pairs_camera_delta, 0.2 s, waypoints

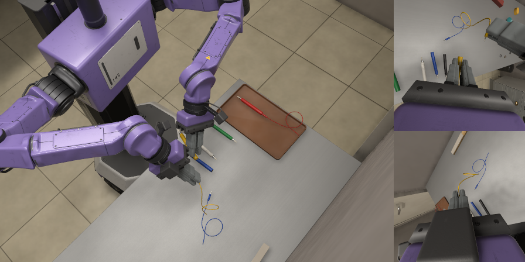R -7 123 978, 63 54 55, -77 51 39, 5. L -8 55 1055, -4 89 45, -80 24 -55, 11. Camera 1120, -6 -45 -89

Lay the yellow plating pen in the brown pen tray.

R: position x=+17 y=-31 z=+15 rotation rx=+0.2 ry=+0.1 rz=-0.2 grip=-5 | L: position x=+11 y=-21 z=-20 rotation rx=-3.2 ry=-0.1 rz=+8.9 grip=-11
